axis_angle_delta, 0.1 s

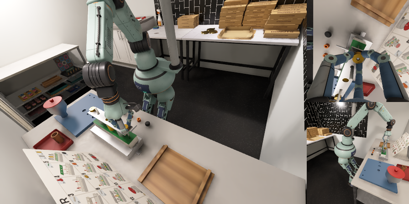R 448 301 961, 0 -1 -100, 100 -8 0, 23, tips 0 -19 146, 18 8 146, -15 13 146. Base. Camera 616 687 1397, -52 -56 -65, -62 77 -17

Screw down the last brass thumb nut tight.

position: -0.1 0.0 0.0; rotation: -0.13 0.58 0.81 0.1; gripper: 2.3; thumb: 0.0 -0.2 0.0; index: 0.2 0.1 0.0; middle: -0.2 0.1 0.0
base: 0.0 0.0 0.0
